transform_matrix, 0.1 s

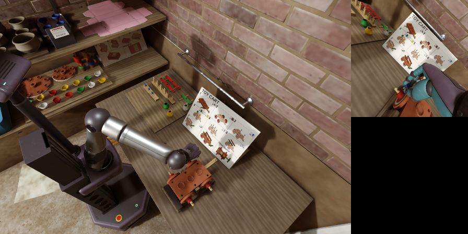R 453 -322 969, 5 1 -100, 96 29 5, 3, tips 15 36 124, 25 53 126, 6 56 125, -10 43 56, -22 42 51. Base. Camera 169 -610 1865, 34 48 -81, 81 -58 -1
matrix: -0.293 0.955 0.047 0.453 0.956 0.293 0.009 -0.322 -0.005 0.048 -0.999 0.969; gripper: 0.003; thumb: 0.015 0.036 0.124; index: 0.025 0.053 0.126; middle: 0.006 0.056 0.125; ring: -0.010 0.043 0.056; little: -0.022 0.042 0.051
base: 0.000 0.000 0.000

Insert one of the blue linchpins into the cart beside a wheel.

matrix: -0.297 0.954 0.045 0.454 0.955 0.296 0.009 -0.322 -0.005 0.045 -0.999 0.958; gripper: 0.000; thumb: 0.017 0.048 0.121; index: 0.023 0.047 0.124; middle: 0.006 0.051 0.123; ring: -0.010 0.042 0.056; little: -0.021 0.041 0.051
